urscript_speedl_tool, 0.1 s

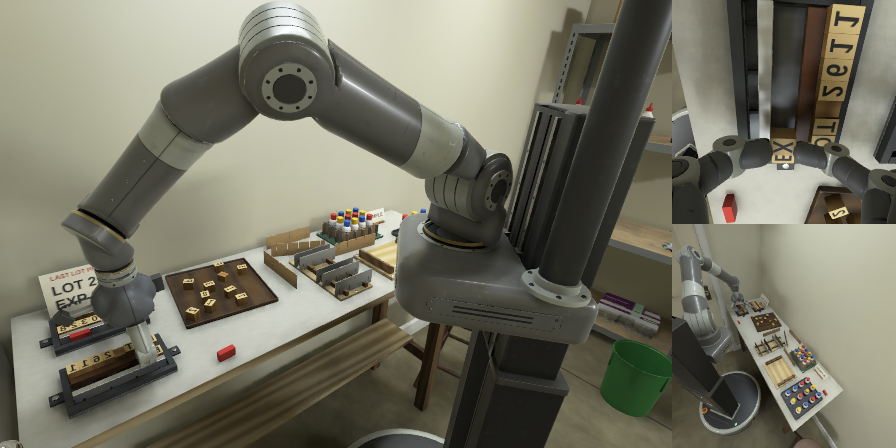R -348 526 562, 2 99 10, -65 -6 76, 18, tips 0 -22 158, 30 117 164, 0 19 160, -30 117 164. Base. Camera 571, 2 39 92, 100 -6 0

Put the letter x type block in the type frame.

speedl(in_tool([0.003, -0.007, 0.047, 0.00, 0.00, 0.00]), a=5)
rq_move(230)
set_thumb([0.000, 0.000, 0.000])
set_index([0.000, 0.000, 0.000])
set_middle([0.000, 0.000, 0.000])
set_ring([0.000, 0.000, 0.000])
set_base([0.000, 0.000, 0.00])
